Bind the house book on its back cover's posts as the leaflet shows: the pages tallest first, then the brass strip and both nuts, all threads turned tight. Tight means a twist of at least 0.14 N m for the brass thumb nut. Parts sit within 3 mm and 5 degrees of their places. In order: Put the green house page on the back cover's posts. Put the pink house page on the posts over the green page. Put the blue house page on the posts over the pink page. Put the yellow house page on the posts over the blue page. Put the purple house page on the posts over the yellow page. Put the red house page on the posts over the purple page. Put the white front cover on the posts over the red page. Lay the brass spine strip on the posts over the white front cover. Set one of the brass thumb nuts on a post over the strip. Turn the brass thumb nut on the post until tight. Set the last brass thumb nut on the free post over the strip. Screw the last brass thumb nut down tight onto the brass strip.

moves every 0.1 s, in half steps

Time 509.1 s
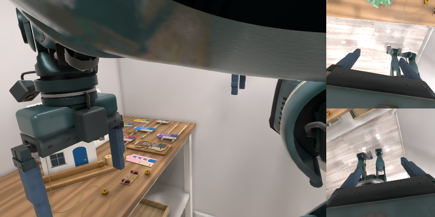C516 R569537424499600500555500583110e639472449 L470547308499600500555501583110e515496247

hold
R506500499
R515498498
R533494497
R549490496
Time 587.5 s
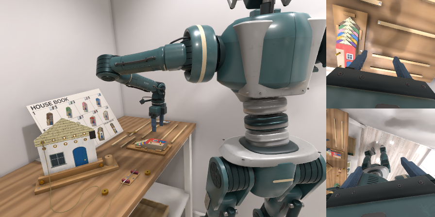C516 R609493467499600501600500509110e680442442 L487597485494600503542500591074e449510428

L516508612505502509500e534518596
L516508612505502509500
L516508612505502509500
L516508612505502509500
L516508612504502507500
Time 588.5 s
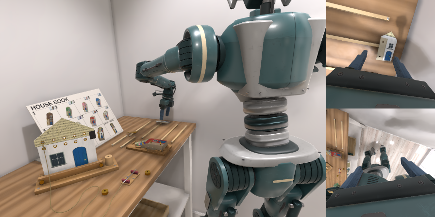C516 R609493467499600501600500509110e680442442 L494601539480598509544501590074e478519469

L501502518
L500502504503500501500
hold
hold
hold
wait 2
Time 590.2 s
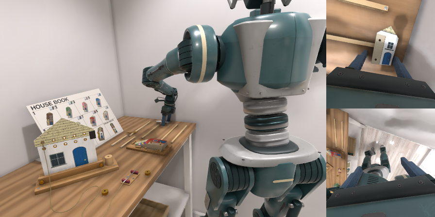C516 R609493467499600501600501509110e680442442 L496612541480597510544500590074e485525472

hold
hold
hold
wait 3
L500504500500500500490
hold
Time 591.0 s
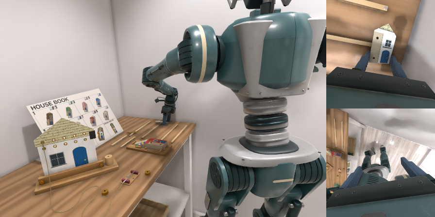C516 R609493467499600501600501509110e680442442 L496612541479597511545499590056e485525472

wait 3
L499490498
L497478495
L496466486
L499464471
L505476446
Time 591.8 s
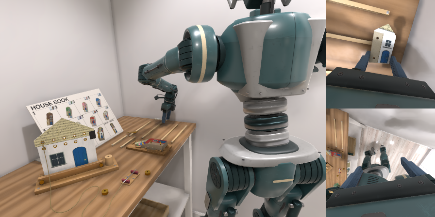C516 R609493467499600501600501509110e680442442 L496607538479597511545499590056e480522470

L508494420
L508502404e445482456
L510502396498498501500
L512502395
L511504393499498498500
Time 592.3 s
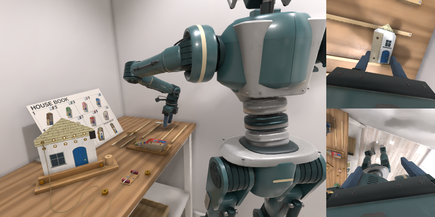C516 R609493467499600501600501509110e680442442 L499605512479597510544500590056e466518458

L511504393499498498500
L512504395500498500500
L512504395498498501500
L512504399500498500500
L509506418500498500500
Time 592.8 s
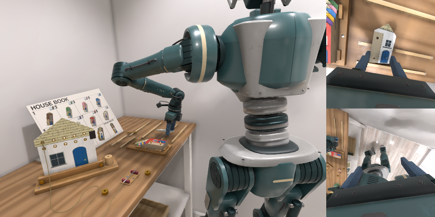C516 R609493467499600501600501509110e680442442 L503605484480597510542499591056e457518445

L507510438
L504516465
L502520487498500501514
L501516497
L500506500
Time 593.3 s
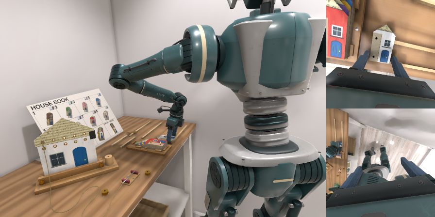C516 R609493467499600501600501509110e680442442 L504609475479597509542500591068e456520442

hold
hold
hold
L495500503502498499500
L487500505502496499500
L481500507500496500500
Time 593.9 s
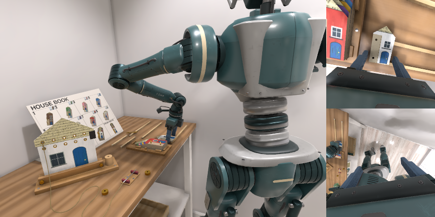C516 R609493467499600501600501509110e680442442 L503609476479597510541500591070e456520441

L479500508500496500500
L484502508500496500500
L487502505
L492500502
hold
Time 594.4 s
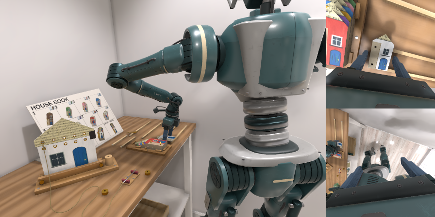C516 R609493467499600501600500509110e680442442 L498609477479597509538500592070e455519439

L500500500
L500500500499498498480
hold
L500500500500500500500
hold
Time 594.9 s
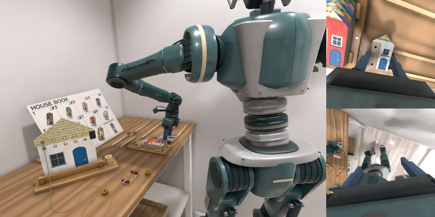C516 R609493467499600501600500509110e680442442 L498609477480597509538500593057e454519439

hold
hold
L500488500
L500470500500500500490
L496448498e490472487
L490434492500502500500
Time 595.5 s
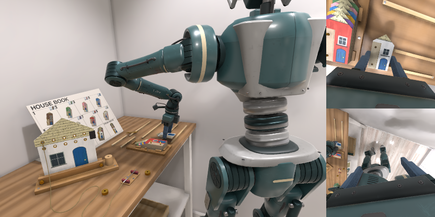C516 R609493467499600501600500509110e680442442 L498603477480598509538500593057e453516438

L475446478498504501500
L463466466498504501500
L466488467500504500500
L474498476
L486502488
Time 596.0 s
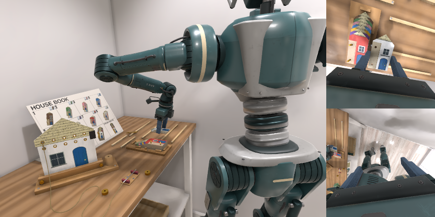C516 R609493467499600501600500509110e680442442 L491595470480598510541499591057e448510425

hold
hold
hold
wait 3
L498500489
L497500479
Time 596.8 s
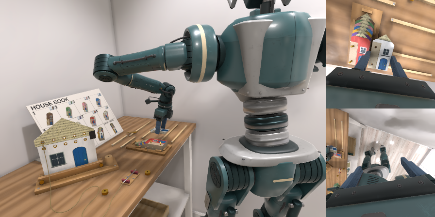C516 R609493467499600501600501509110e680442442 L490595469480597509541500591057e448510423

L492500460
L490500448
L488500442
L490502445
L491506459501500502500
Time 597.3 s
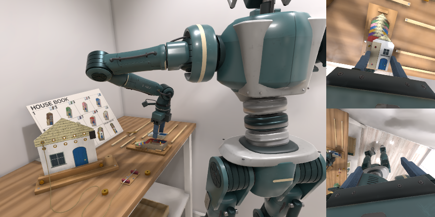C516 R609493467499600501600501509110e680442442 L488595456480597510541500591057e447507411

L495508475
L498512489
L501514497
L500512500
L498510501
